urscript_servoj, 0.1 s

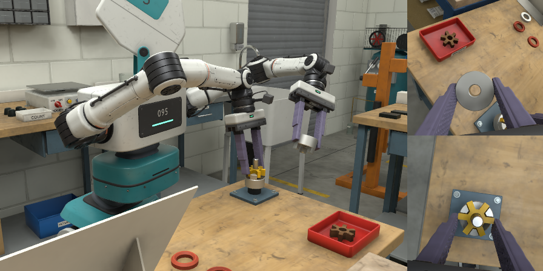R joints 122 -6 -101 86 -71 83 -79, 411 90 85, 23 -6 -97, -23 -97 0, 55. L joints -59 136 71 81 140 -66 -9, 553 127 180, 16 -64 -75, -66 -63 40, 57. Torso joints 245. Base. Camera 895 -916 473, -53 81 -25, 84 55 1
servoj([2.1228, -0.1002, -1.7559, 1.5021, -1.2386, 1.4436, -1.3791]) # right
rq_move(145) # right
servoj([-1.0341, 2.3701, 1.2356, 1.4109, 2.4395, -1.1539, -0.1578]) # left
rq_move(141) # left
set_torso([0.245])
set_base([0.000, 0.000, 0.0000])

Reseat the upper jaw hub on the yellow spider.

servoj([2.1088, -0.1023, -1.7676, 1.5063, -1.2516, 1.4307, -1.3743]) # right
rq_move(153) # right
servoj([-1.0350, 2.3703, 1.2363, 1.4087, 2.4407, -1.1547, -0.1595]) # left
rq_move(162) # left
set_base([0.000, 0.000, -0.0003])
